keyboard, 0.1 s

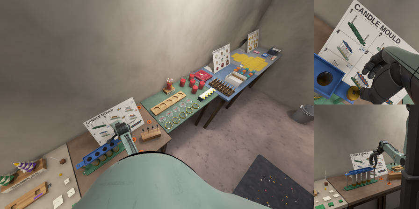R -294 825 380, -1 100 0, -61 -1 79, 33, tips 16 34 148, 31 86 151, 8 86 150, -13 48 79. Base. Camera 999, 0 78 63, 100 0 0

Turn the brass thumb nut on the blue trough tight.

> s6 z10
